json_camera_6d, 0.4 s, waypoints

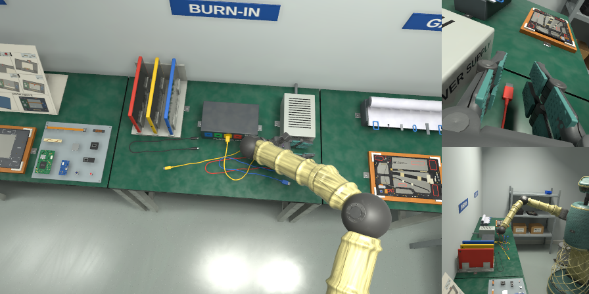R 325 14 1320, 93 6 35, 7 94 -34, 34. Base. Camera 1306, 0 -34 -94
{"arm": {"position": [0.325, 0.014, 1.320], "rotation": [0.353, -0.340, -0.872, 0.066, 0.938, -0.340], "gripper": 0.034}, "base": [0.000, 0.000, 0.000]}

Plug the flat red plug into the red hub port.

{"arm": {"position": [0.328, 0.017, 1.327], "rotation": [0.353, -0.345, -0.870, 0.079, 0.937, -0.340], "gripper": 0.034}, "base": [0.000, 0.000, 0.000]}
